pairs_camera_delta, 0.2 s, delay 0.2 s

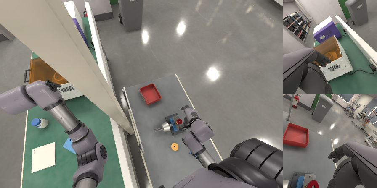R 270 149 722, -1 40 92, 14 -91 40, 90, tips 15 -6 124, 25 99 126, 5 99 125, -11 40 66, -27 37 60. L -409 8 562, 0 41 91, 50 79 -35, 96, tips 15 12 123, 26 -105 124, 5 -106 125, -16 -106 122, -40 -102 103. Base. Head -30 66. Camera 945, 0 -41 -91

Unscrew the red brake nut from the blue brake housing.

R: position x=+4 y=+12 z=+12 rotation rx=-0.4 ry=-0.1 rz=-0.9 thumb thumb_x=+0 thumb_y=+0 thumb_z=-1 index index_x=+0 index_y=+0 index_z=+0 middle middle_x=+0 middle_y=-1 middle_z=+0 ring ring_x=+0 ring_y=+0 ring_z=+0 little little_x=+0 little_y=+0 little_z=+1 | L: position x=+0 y=-1 z=+0 rotation rx=+0.1 ry=-0.1 rz=+0.0 | base forward=+0 left=+0 turn_left=+0.0 | head pan=+0.0 tilt=-0.1
